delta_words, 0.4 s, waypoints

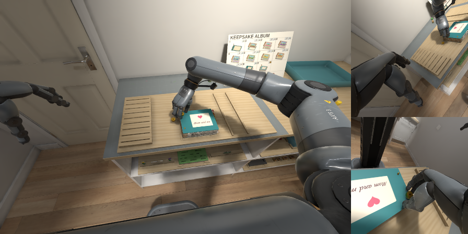R 36 499 414, 0 100 2, -71 1 -71, 30, tips 16 22 124, 26 69 124, 6 69 124, -13 41 66. L -336 265 203, -1 100 0, -21 0 -98, 96, tips 17 13 122, 29 -106 123, 6 -107 125, -18 -107 121. Base. Head -8 52. Camera 572, 0 79 62, 100 0 0

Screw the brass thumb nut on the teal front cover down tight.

R up 2 ccw 46 tipright 1 close 2t500502499m500500500r500500500 L right 0 tipaway 0t500500500i500500500m500500500r500500500 B500500500
